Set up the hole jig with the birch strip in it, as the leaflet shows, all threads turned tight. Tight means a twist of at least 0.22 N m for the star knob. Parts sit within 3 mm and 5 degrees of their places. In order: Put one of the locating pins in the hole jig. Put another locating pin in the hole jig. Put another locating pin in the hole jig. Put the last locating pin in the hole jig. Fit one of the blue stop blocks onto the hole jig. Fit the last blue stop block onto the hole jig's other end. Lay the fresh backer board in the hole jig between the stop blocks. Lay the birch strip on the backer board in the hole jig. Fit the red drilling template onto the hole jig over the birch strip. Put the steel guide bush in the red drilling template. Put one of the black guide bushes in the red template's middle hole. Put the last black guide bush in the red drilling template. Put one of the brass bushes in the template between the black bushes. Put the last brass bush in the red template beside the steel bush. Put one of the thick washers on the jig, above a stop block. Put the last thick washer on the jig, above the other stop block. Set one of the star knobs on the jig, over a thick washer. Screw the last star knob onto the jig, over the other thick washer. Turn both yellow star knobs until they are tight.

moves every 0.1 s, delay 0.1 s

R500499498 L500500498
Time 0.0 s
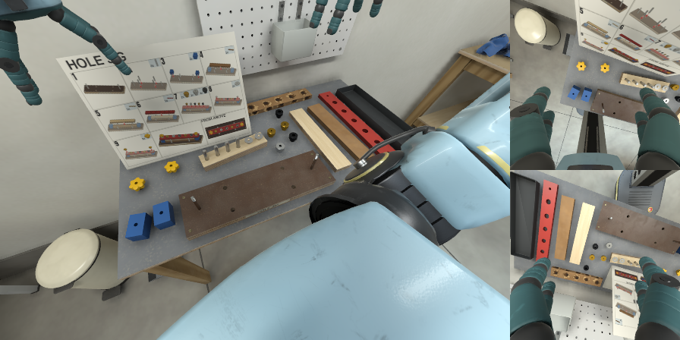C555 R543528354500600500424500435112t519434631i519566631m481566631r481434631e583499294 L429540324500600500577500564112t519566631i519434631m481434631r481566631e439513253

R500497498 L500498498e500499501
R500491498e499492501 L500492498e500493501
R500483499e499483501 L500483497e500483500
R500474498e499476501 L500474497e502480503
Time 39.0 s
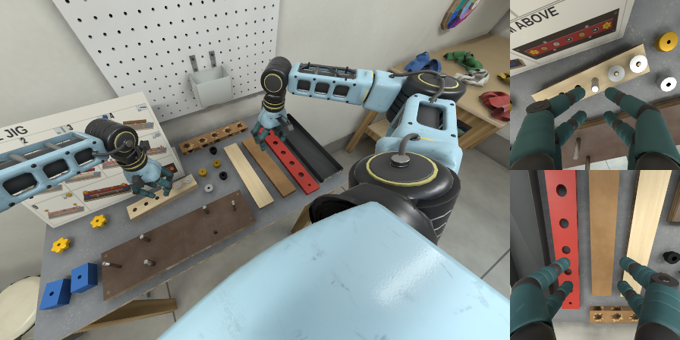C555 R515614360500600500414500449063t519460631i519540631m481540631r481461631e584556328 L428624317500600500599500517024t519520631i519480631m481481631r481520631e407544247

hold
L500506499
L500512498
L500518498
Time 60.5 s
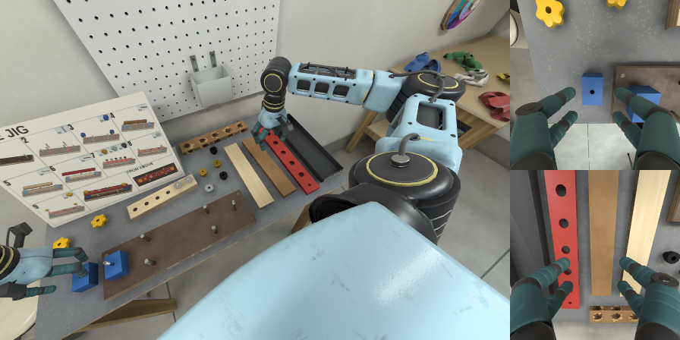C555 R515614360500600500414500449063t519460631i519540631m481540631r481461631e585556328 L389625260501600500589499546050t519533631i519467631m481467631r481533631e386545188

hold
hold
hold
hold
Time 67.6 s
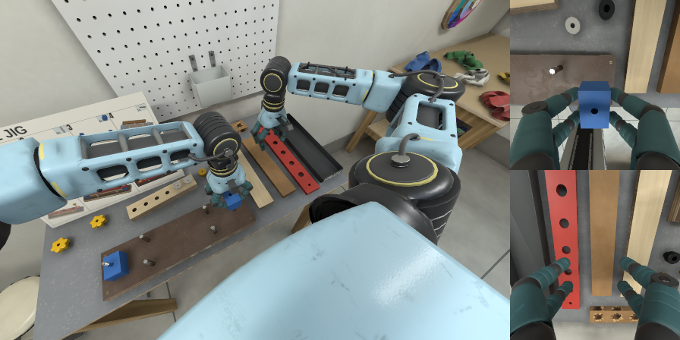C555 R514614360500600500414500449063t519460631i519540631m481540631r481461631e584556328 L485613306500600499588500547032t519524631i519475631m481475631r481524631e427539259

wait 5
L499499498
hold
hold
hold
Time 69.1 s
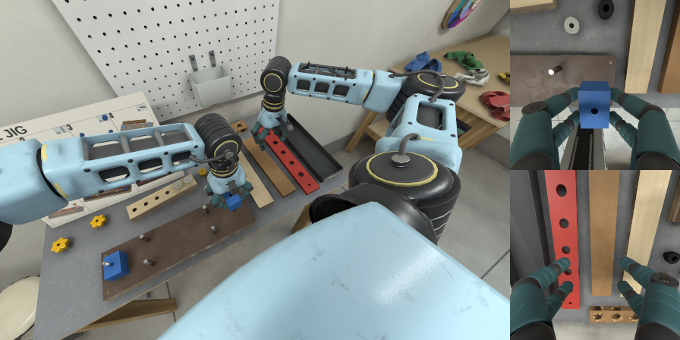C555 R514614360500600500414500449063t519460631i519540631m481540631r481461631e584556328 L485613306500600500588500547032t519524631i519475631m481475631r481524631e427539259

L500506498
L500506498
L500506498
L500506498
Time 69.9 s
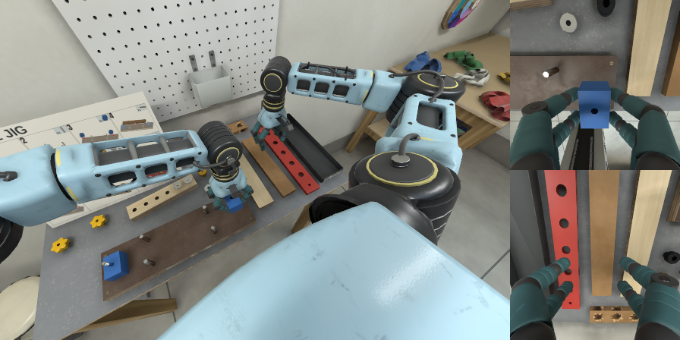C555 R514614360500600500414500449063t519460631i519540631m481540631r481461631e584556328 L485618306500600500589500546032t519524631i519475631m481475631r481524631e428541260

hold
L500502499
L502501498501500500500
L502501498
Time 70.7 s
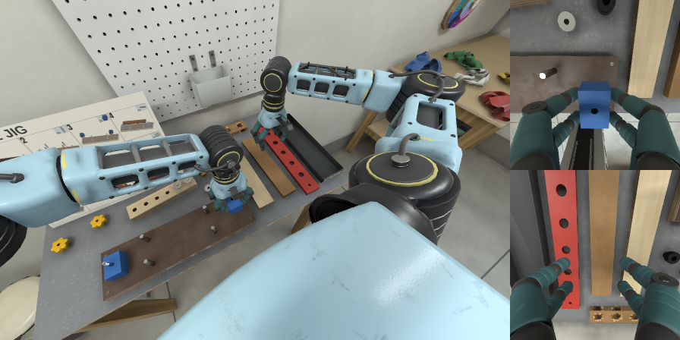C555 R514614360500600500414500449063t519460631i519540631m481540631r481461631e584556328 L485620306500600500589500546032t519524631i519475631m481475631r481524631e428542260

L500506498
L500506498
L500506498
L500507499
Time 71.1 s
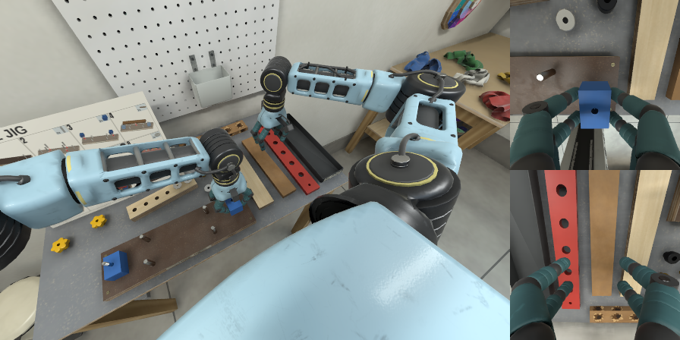C555 R514614360500600500414500449063t519460631i519540631m481540631r481461631e584556328 L485622306500600500589500546033t519524631i519475631m481476631r481524631e428543260

L500507499
L500507499
L500507499
L499507498
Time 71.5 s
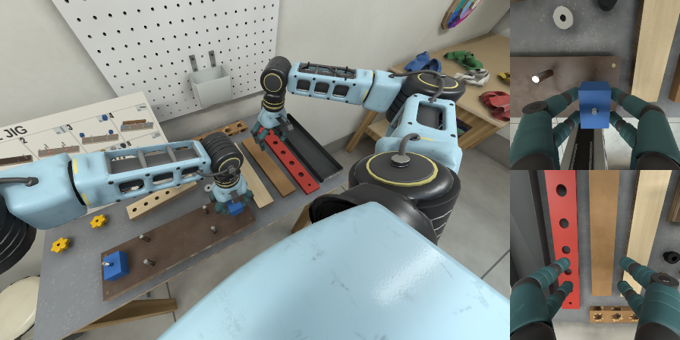C555 R514614360500600500414500449063t519460631i519540631m481540631r481461631e584556328 L485624306500600500589500546033t519524631i519475631m481476631r481524631e428545260

L499507498
L500506498
L500506499
L500506499
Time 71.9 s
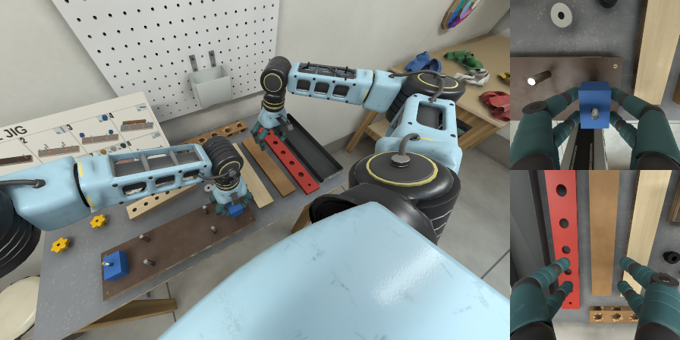C555 R514614360500600500414500449063t519460631i519540631m481540631r481461631e584556328 L485627306500600500589500546033t519524631i519475631m481476631r481524631e428546261

L500507499
L500507499
L500507499
L500507498
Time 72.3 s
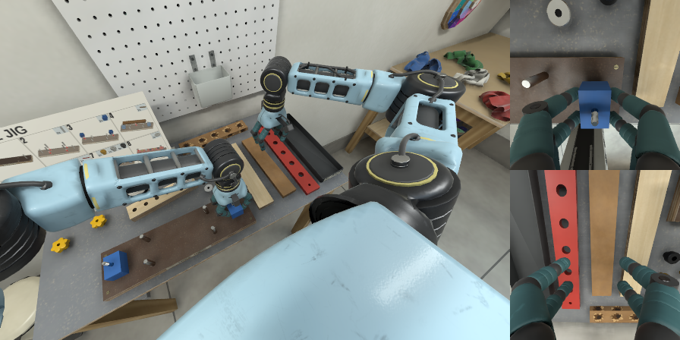C555 R514614360500600500414500449063t519460631i519540631m481540631r481461631e584556328 L485629306500600500589500546033t519524631i519475631m481476631r481524631e429547261

L500506498
L500504498
L500502499
hold
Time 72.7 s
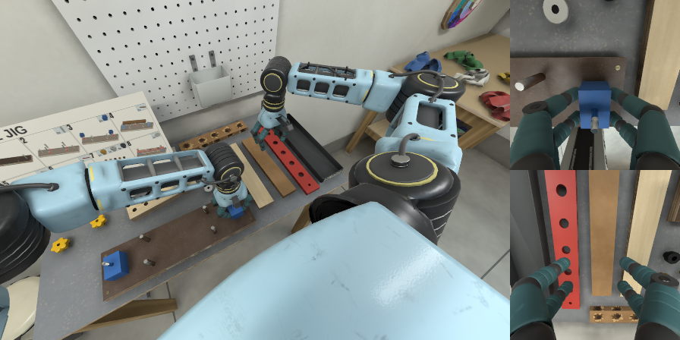C555 R514614360500600500414500449063t519460631i519540631m481540631r481461631e584556328 L485631306500600500589500546033t519524631i519475631m481476631r481524631e429548261

hold
hold
R500506498 Lt500494498i500510497m500510497r500491498
R499514496 Lt500499500i500501500m500501500r500499500
R498526492 L500498498t500502500i500498500m500498500r500502500
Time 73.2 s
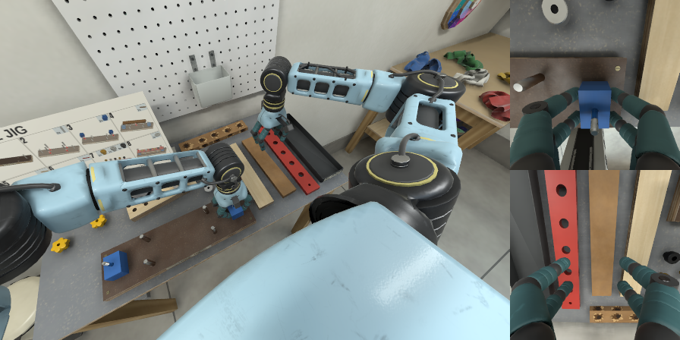C555 R514615360500600500414500449063t519460631i519540631m481540631r481461631e584556328 L485631306500600500589500546033t519524631i519475631m481476631r481525631e429548261

R496534487 Lt500504500i500496500m500496500r500504500
R495539484 L499497499t500504500
R494540483500500500500 L499496499
R496534487 L499488499m500498500
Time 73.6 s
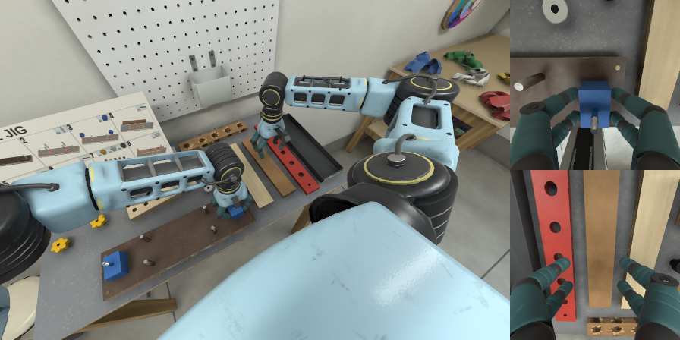C555 R513624357500600500414500449063t519460631i519540631m481540631r481461631e583558328 L485631306500600500589500546040t519528631i519472631m481472631r481528631e429548261

R498527491 L497478497m500499500
R499516495 L490464494
L480455489
L466455482
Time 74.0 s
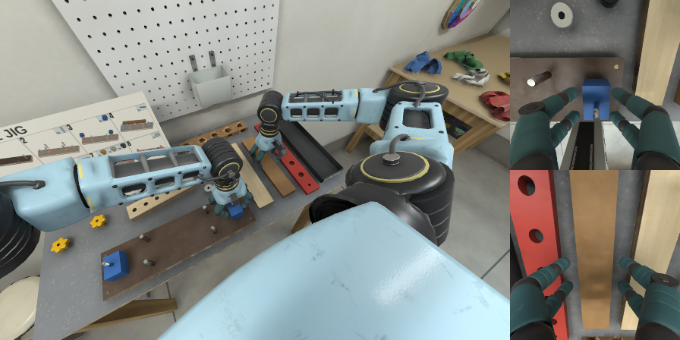C555 R512634354500600500414500449063t519460631i519540631m481540631r481461631e582560328 L484626305500600501589500546042t519529631i519471631m481471631r481529631e427545260

L452462476
L442475470e452479464
L437485468e451485459
L434493466e452489454
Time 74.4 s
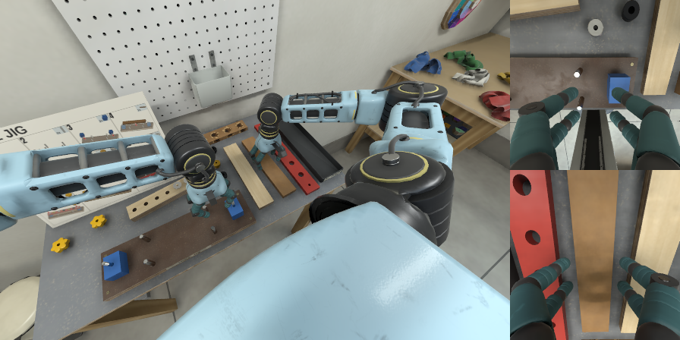C555 R512635354500600500414500449063t519460631i519540631m481540631r481461631e582561328 L472613300500600501589499546042t519529631i519471631m481471631r481529631e415537252

L433497466
L433500465
L433500465
L432501465
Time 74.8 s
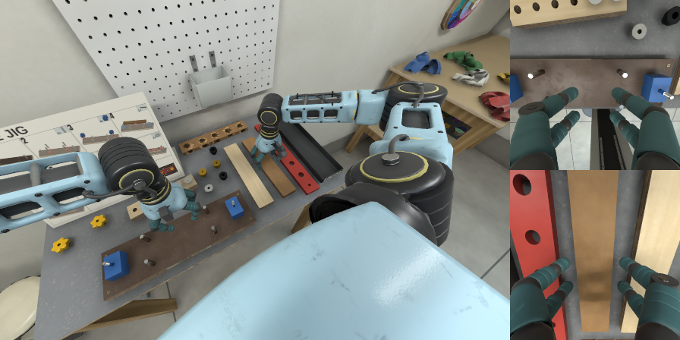C555 R513635354500600500414500449063t519460631i519540631m481540631r481461631e582561328 L451612290500600501589499546042t519529631i519471631m481471631r481529631e400534237

L432501466
L432501466
L433501466e482504440
L433501465
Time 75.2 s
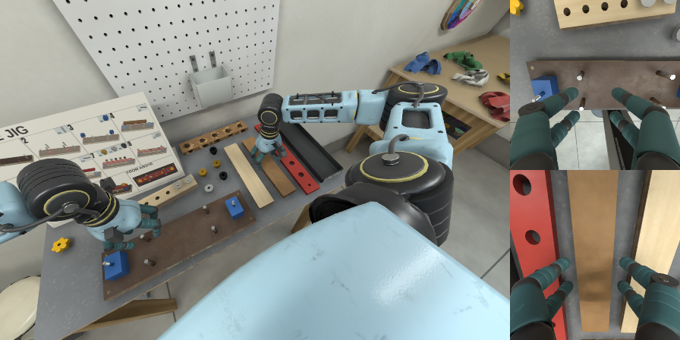C555 R513635354500600500414500449063t519460631i519540631m481540631r481461631e583561329 L431612280500600501589499546042t519529631i519471631m481471631r481529631e390536218

L433500465
L433500465
L432501465
L432501466
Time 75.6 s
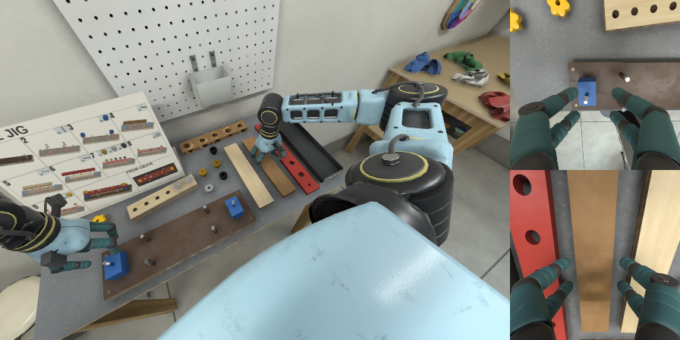C555 R513635354500600500414500449063t519460631i519540631m481540631r481461631e583561329 L410612270500600501589499546042t519529631i519471631m481471631r481529631e386538199

L432502466
L435502467e504509466
L439504468e505506471
L450505473
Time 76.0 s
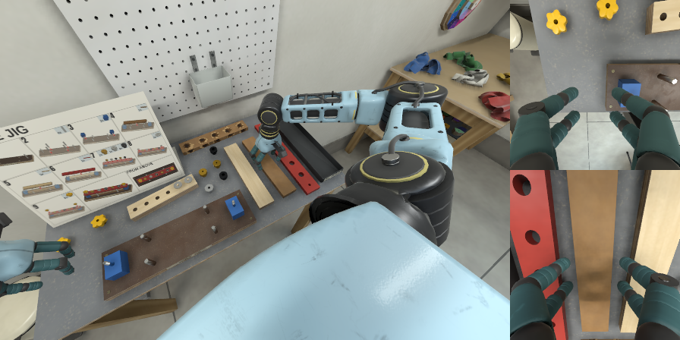C555 R513635354500600500414500449063t519460631i519540631m481540631r481461631e583561329 L389612260501600501589499546042t519529631i519471631m481471631r481529631e386542185

L463507480
L477505487
hold
hold
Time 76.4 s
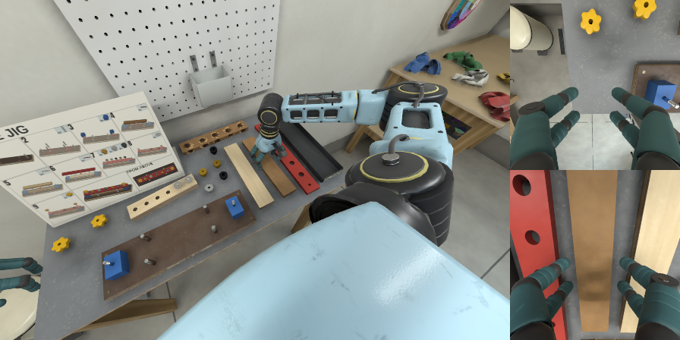C555 R513635354500600500414500449063t519460631i519540631m481540631r481461631e583561329 L375614254501600501589499546042t519529631i519471631m481471631r481529631e388543179

hold
hold
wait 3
L502500500
hold
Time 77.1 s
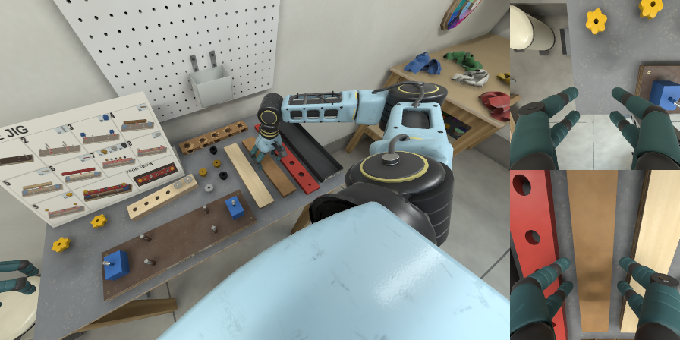C555 R513635354500600500414500449063t519460631i519540631m481540631r481461631e583561329 L374614253500600500589500546042t519529631i519471631m481471631r481529631e388543179

hold
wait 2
R501505500
R501511501
R501515501
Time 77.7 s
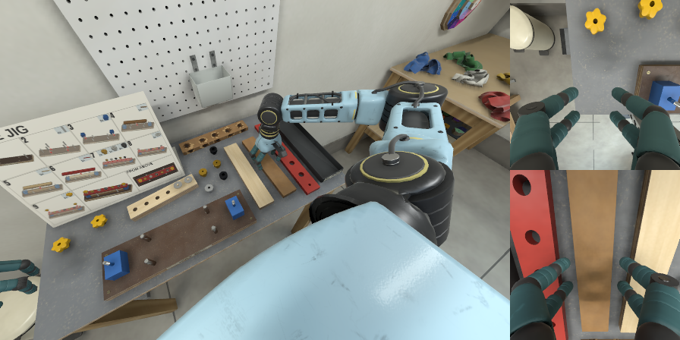C555 R513635354500600500414500449063t519460631i519540631m481540631r481461631e583561329 L374614253500600500589500546042t519529631i519471631m481471631r481529631e388543179

R501516500
R501511499
R501506499
hold
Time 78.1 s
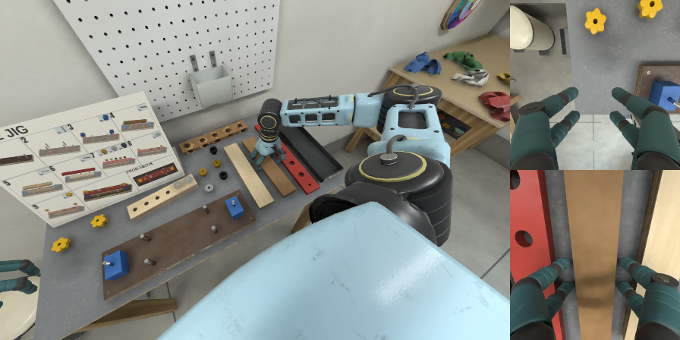C555 R513640355500600500414500449063t519460631i519540631m481540631r481461631e582562329 L374614253500600500589500546042t519529631i519471631m481471631r481529631e388543179

hold
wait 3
Rt500505500i500495500m500495500r500505500
hold
Rt500505500
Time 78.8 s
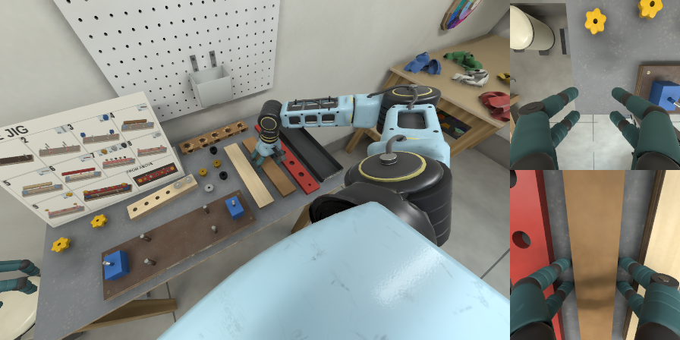C555 R513640355500600500414500449062t519461631i519539631m481539631r481461631e582562329 L374614253500600500589500546042t519529631i519471631m481471631r481529631e388543179

Rt500505500i500495500m500495500r500505500
Rt500505500i500495500m500495500r500505500
Rt500501500i500499500m500499500r500501500
Rt500507499i500489498m500489498r500510498
Rt500513497i500479495m500479495r500521495
Rt500519496i500471492m500471492r500528492
Rt500518496
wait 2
R500489498 Lt500497499i500504499m500504499r500496499
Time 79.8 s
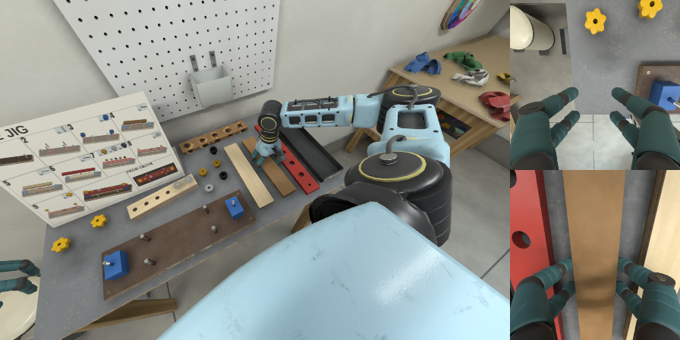C555 R513640355500600500414500449050t519467631i519533631m481534631r481467631e582562329 L374614253500600500589500546042t519529631i519471631m481471631r481529631e388543179

R498478497500499500500 Lt500494498i500509498m500510498r500491498
R493463492500496500500 Lt500498500i500503500m500504500r500497500
R488453486500492500500 Lt500501501i500499501m500499501r500501501
R479451477500486500500 Lt500502501m500496501
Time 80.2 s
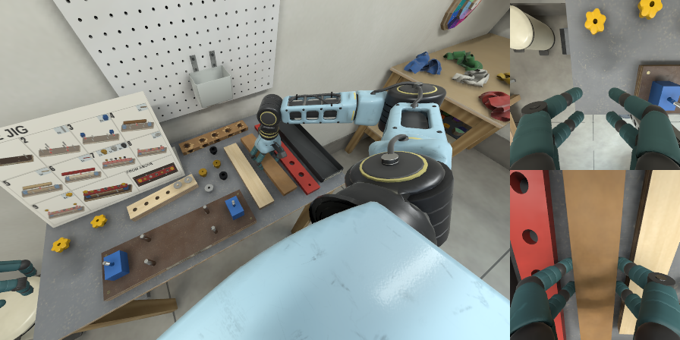C555 R512633354500600500415500447050t519467631i519533631m481534631r481467631e582561329 L374614253500600500589500546034t519526630i519476630m481477630r481524630e387543179

R471454468500480500500
R463464460500475500500e476504514
R458474455500472499500e468509517
R456482452500470499500e460510519
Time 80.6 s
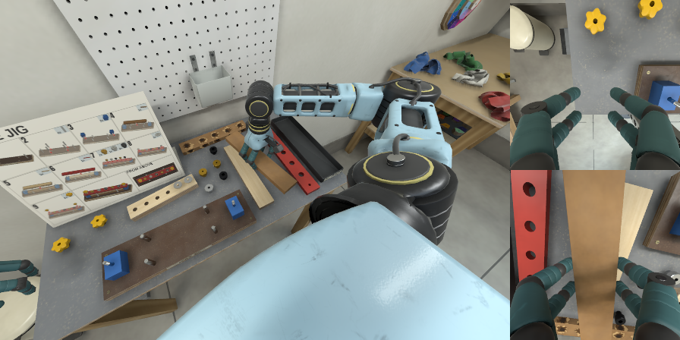C555 R503620344500600500428500431050t519467631i519533631m481534631r481467631e580560331 L374614253500600500589500546037t519527631i519473631m481473631r481526631e387543179

R455486451500469500500
R455488450499469500500
R455489450499469500500
R454490450499468500500
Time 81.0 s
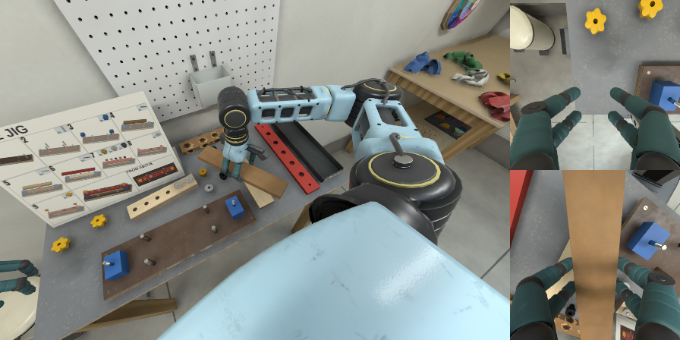C555 R489616329501600500455501411050t519467631i519533631m481534631r481467631e567564337 L375614253500600500589500546037t519527631i519473631m481473631r481527631e388543179

R454490450500468501500
R454490450500469501500
R455490450500469501500
R455490450500469500500
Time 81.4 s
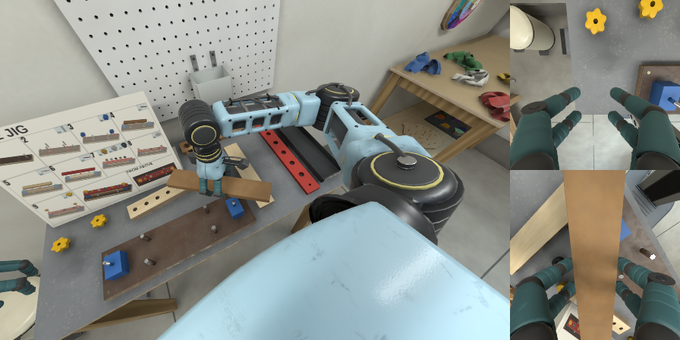C555 R474613314501600500487500401050t519467631i519533631m481534631r481467631e548567340 L375614253500600500589500546037t519527631i519473631m481473631r481527631e388543179

R455491450500469501500
R455494450499469501500
R456501451499469501500
R460513455499472501500
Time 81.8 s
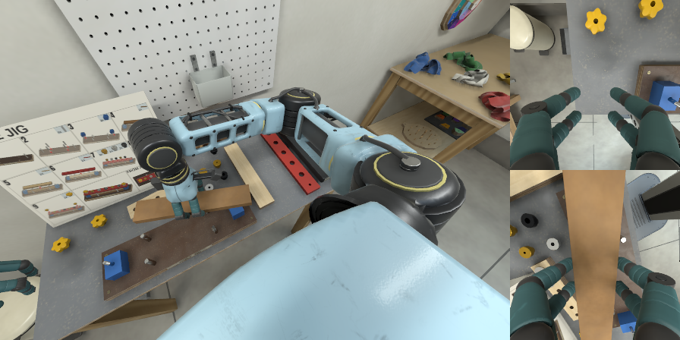C555 R460611299501600500521500402050t519467631i519533631m481534631r481467631e527569337 L375614253500600500589500546037t519527631i519473631m481473631r481527631e388543179

R466525462500476501500
R477531474500483501500
R488530485
R496521494
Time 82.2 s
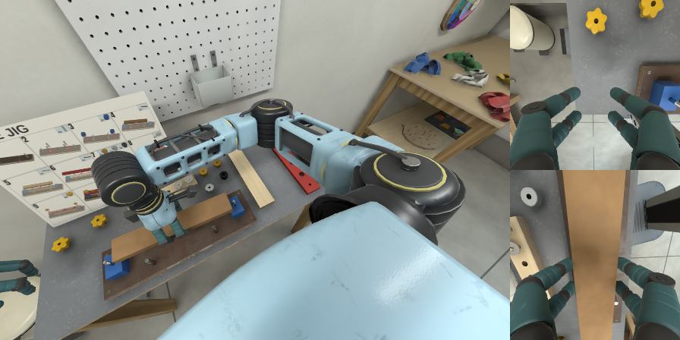C555 R449618287501600500545500411050t519467631i519533631m481534631r481467631e512571331 L375614253500600500589500546037t519527631i519473631m481473631r481527631e388543179

R500511498
hold
hold
hold
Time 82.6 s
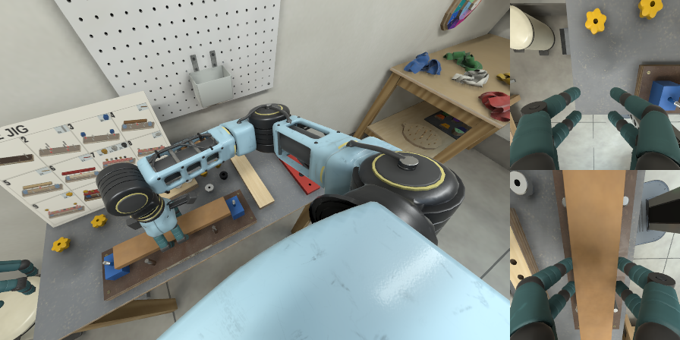C555 R448622286501600500547500412050t519467631i519533631m481534631r481467631e511573329 L375614253500600500589500546037t519527631i519473631m481473631r481527631e388543179

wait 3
R502499501 L502499500
R503499501
hold
L502499500
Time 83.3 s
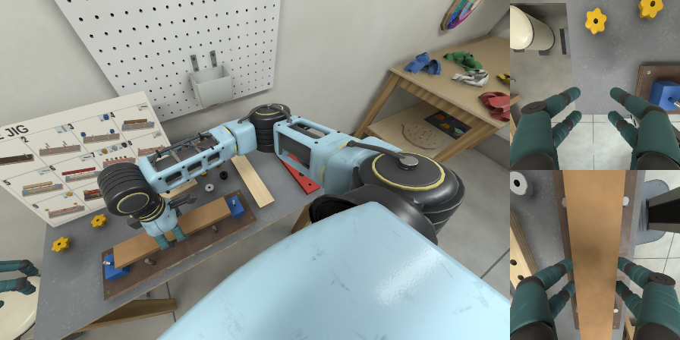C555 R448622286500600500547500412050t519467631i519533631m481534631r481467631e511573329 L375614253500600500589500546037t519527631i519473631m481473631r481527631e388543179

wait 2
R501500500
R500500499500499500500
R500501498499499501500
R501502498498499503500
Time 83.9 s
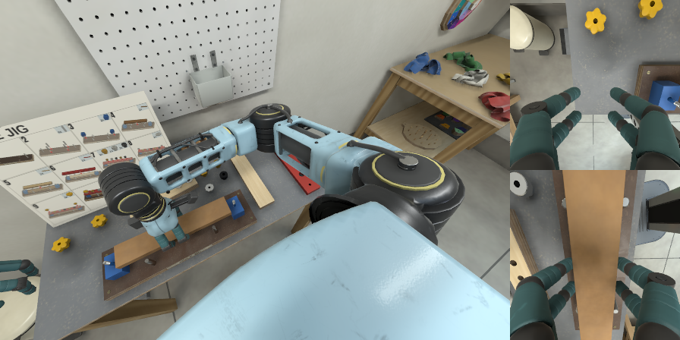C555 R448623287500600500547500412050t519467631i519533631m481534631r481467631e512573329 L375614253500600500589500546037t519527631i519473631m481473631r481527631e388543179

R502504499498499504500
R503505501e508500504
R504505501
R504505501
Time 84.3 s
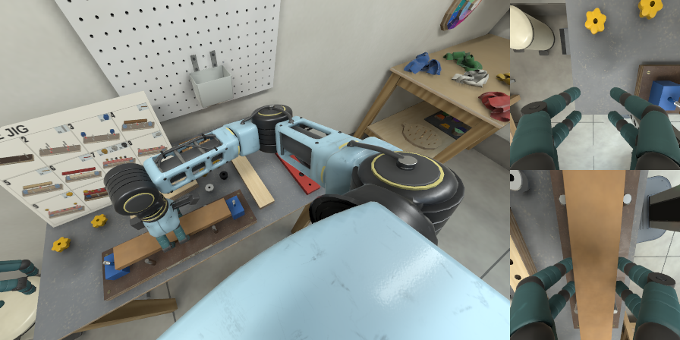C555 R448624286498600498548500412050t519467631i519533631m481534631r481467631e513574330 L375614253500600500589500546037t519527631i519473631m481473631r481527631e388543179

R504506501
R503506500500500499500
R501506500501500498500
R501506499502500497500
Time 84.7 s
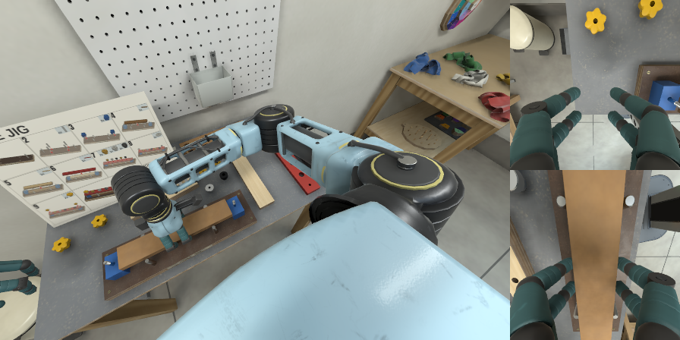C555 R449626287497600498548500412050t519467631i519533631m481534631r481467631e514574330 L375615253500600500589500546037t519527631i519473631m481473631r481527631e388543179

R500507499
R501507500
R501507500
R501506500
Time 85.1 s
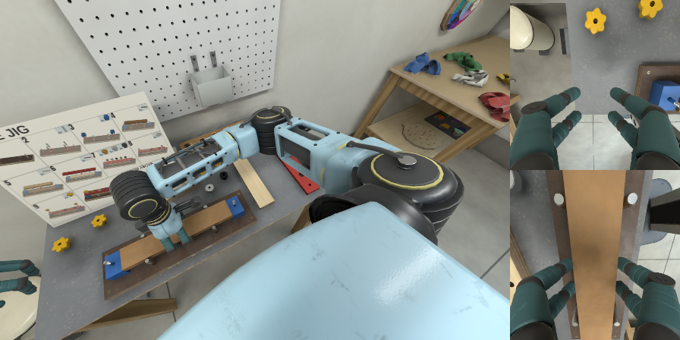C555 R449629286500600500548500412050t519467631i519533631m481534631r481467631e513575329 L375615253500600500589500546037t519527631i519473631m481473631r481527631e388543179

R501506500
R501506499
R501506499
R501506500
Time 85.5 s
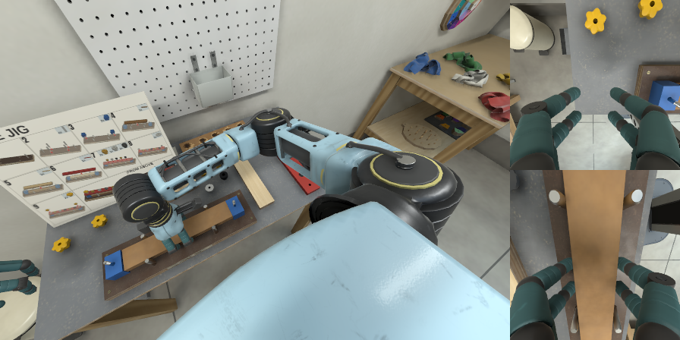C555 R449631286500600500548500412050t519467631i519533631m481534631r481467631e513576329 L375615253500600500589500546037t519527631i519473631m481473631r481527631e388543179

R501506500
R501507500
hold
R502503500
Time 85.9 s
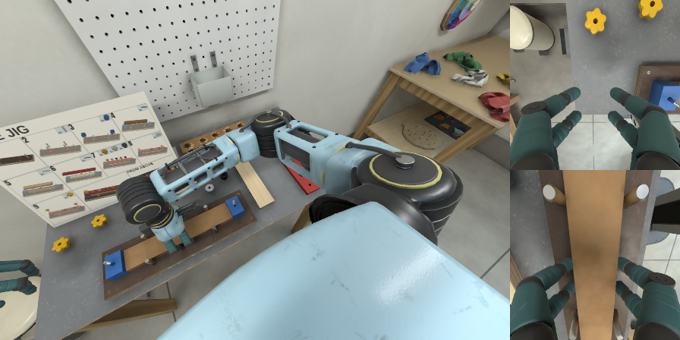C555 R449633286500600500548500412050t519467631i519534631m481534631r481467631e513577328 L375615253500600500589500546037t519527631i519473631m481473631r481527631e388543179

hold
R502500500
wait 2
Rt500509499i500486498m500486498r500514498
Rt500501500i500501500m500501500r500501500
R501498499t500498500i500502500m500502500r500498500
